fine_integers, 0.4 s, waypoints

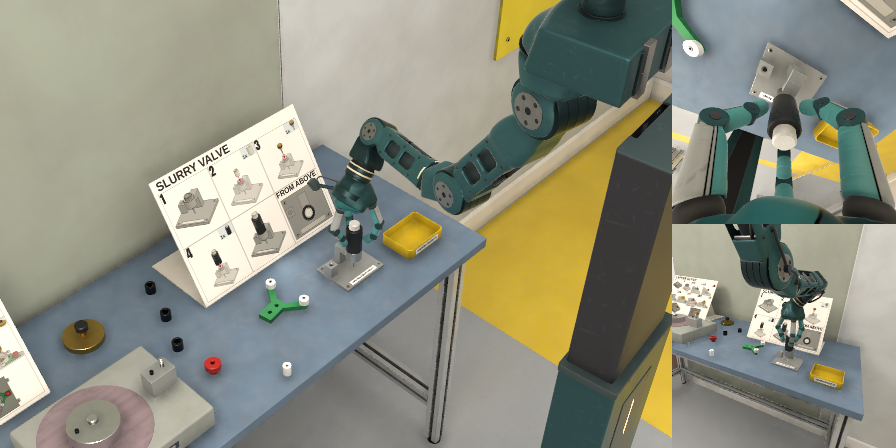R 514 -54 112, -1 0 -100, -14 -99 0, 43, tips 0 -30 153, 26 15 153, -26 15 153. Base. Camera -454 1200 1497, 48 -59 -65, -78 -63 0
51393,-5423,11215,31323,-2159,-98,4333,0,-2984,15281,2582,1491,15266,-2618,1512,15251,0,0,0

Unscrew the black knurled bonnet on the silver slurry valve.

51368,-5490,11170,26923,-16123,-41,4297,0,-2982,15286,2573,1486,15271,-2592,1539,15256,-28,0,8
